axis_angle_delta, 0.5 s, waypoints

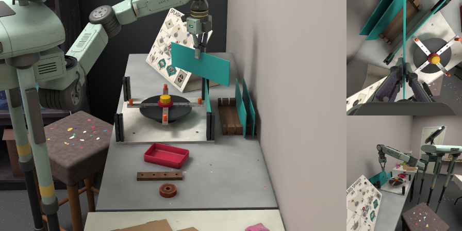R 784 42 228, 1 0 -100, -97 -24 -1, 3. Base. Camera -167 -1439 908, 43 77 -47, 87 -50 -2

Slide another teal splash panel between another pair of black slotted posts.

position: -5.3 10.0 0.6; rotation: 0.00 0.01 1.00 34.1; gripper: 0.0
base: 0.0 0.0 0.0
